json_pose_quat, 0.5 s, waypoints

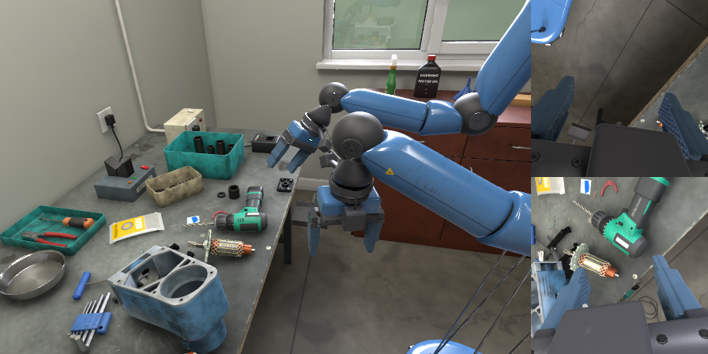R 647 -177 998, 57 18 -80, -54 -65 -53, 70. L 468 139 1018, 5 -7 -100, 95 32 2, 94. Camera 462 637 1456, 24 -83 -51, -97 -25 -5
{"right": {"position": [0.647, -0.177, 0.998], "rotation": [0.203, -0.876, 0.364, -0.242], "gripper": 0.070}, "left": {"position": [0.468, 0.139, 1.018], "rotation": [0.041, 0.582, 0.812, -0.015], "gripper": 0.094}}

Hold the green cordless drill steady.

{"right": {"position": [0.674, -0.169, 1.000], "rotation": [0.297, -0.733, 0.579, -0.200]}}
